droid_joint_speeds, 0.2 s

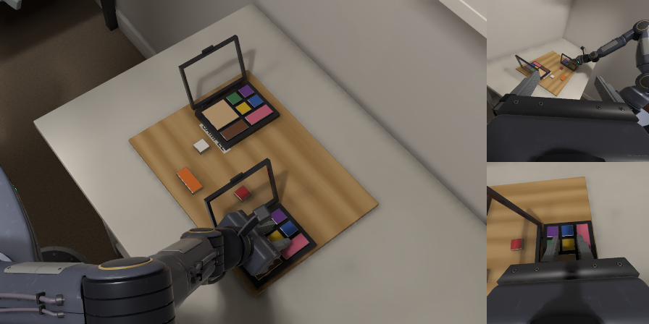R joints 31 46 17 112 4 -24 133, 572 -261 40, 73 11 -67, 15 -99 0, 34. L joints 31 0 -12 119 57 82 65, 364 252 321, 47 -84 -26, -80 -53 27, 110. Torso joints 519. Base. Camera 259 -639 1110, 27 44 -86, 87 -49 3

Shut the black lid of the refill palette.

[0.02, -0.12, 0.02, 0.12, 0.02, 0.00, 0.01, 0.64, 0.00, 0.00, 0.00, 0.00, 0.00, 0.00, 0.00, 0.00, 0.000, 0.000, 0.000, 0.00]
